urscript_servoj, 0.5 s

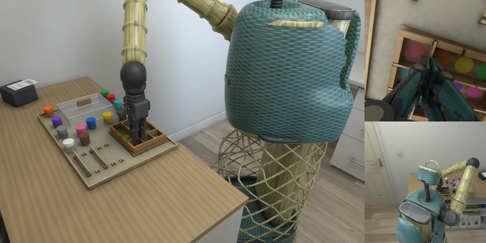R joints 126 2 52 112 118 48 54, 561 159 55, 1 0 -100, 55 -84 0, 2. Torso joints 558. Base. Camera 494 992 623, -10 -84 -53, -99 11 2
servoj([2.1960, 0.0334, 0.9154, 1.9605, 2.0580, 0.8383, 0.9427])
rq_move(250)
set_torso([0.558])
set_base([0.000, 0.000, 0.0000])

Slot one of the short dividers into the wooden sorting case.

servoj([2.1850, 0.0289, 0.9126, 1.9518, 2.0615, 0.8444, 0.9367])
rq_move(255)
set_base([0.000, 0.000, -0.0002])
